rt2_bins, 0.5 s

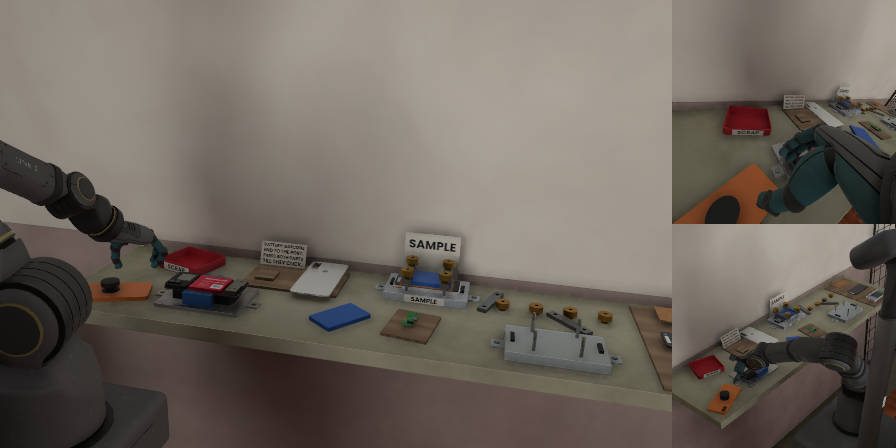R 474 121 74, 36 29 -88, 61 -79 -1, 50, tips 12 8 104, 17 70 105, 4 70 105. Base. Camera -526 -501 512, 93 23 -30, 24 -97 2

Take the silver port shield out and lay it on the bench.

0 128 124 128 128 129 125 96 128 128 128 128 128 128 128 128 128 128 128 128
